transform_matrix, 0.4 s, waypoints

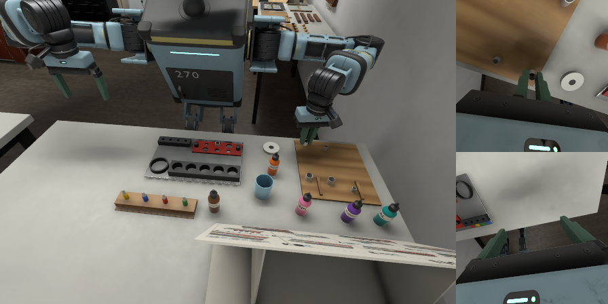R 380 -294 190, 0 0 -100, 0 -100 0, 110. L 355 403 52, 1 1 -100, 16 -99 0, 15. Base. Camera 925 183 543, -70 -5 -71, -10 100 2
right matrix: 1.000 -0.001 0.002 0.380 -0.001 -1.000 0.003 -0.294 0.002 -0.003 -1.000 0.190; gripper: 0.110
left matrix: 0.987 0.163 0.008 0.355 0.163 -0.987 0.005 0.403 0.009 -0.004 -1.000 0.052; gripper: 0.015
base: 0.000 0.000 0.000

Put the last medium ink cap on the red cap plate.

right matrix: 1.000 -0.001 0.001 0.380 -0.001 -1.000 0.004 -0.295 0.001 -0.004 -1.000 0.189
left matrix: 0.992 0.126 0.008 0.379 0.126 -0.992 -0.003 0.246 0.008 0.004 -1.000 0.073; gripper: 0.000
